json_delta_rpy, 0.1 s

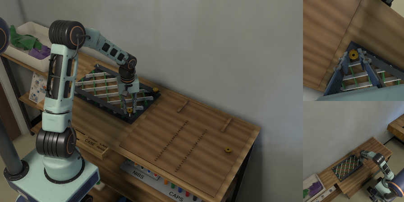R 481 39 81, 0 0 -100, -70 72 0, 28. Base. Camera -387 -668 1147, 61 41 -67, 55 -83 0

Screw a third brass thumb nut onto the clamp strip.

{"arm": {"position": {"x": 0.1, "y": 0.0, "z": -1.1}, "grip": 0.00}}
